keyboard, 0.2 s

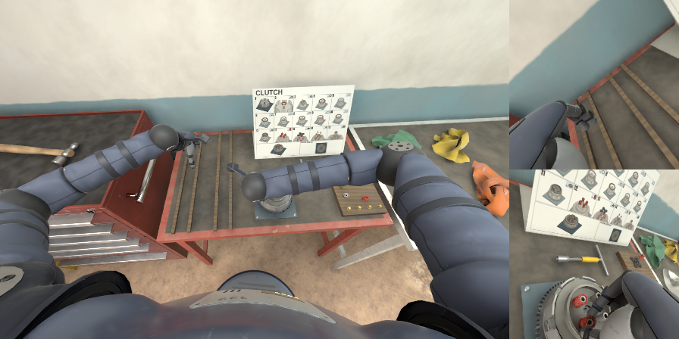R 62 584 313, 2 100 0, 65 -1 76, 4, tips 15 33 124, 16 59 125, 7 46 63, -10 43 56, -22 41 51. L -234 547 459, 0 100 0, 6 0 -100, 84, tips 15 3 125, 24 -97 126, 6 -97 125, -10 -40 66, -22 -39 60. Base. Camera 1476, 0 82 58, 100 0 0

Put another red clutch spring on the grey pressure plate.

R> x4 thumb -1 -9 2 index -1 9 3 L> x1
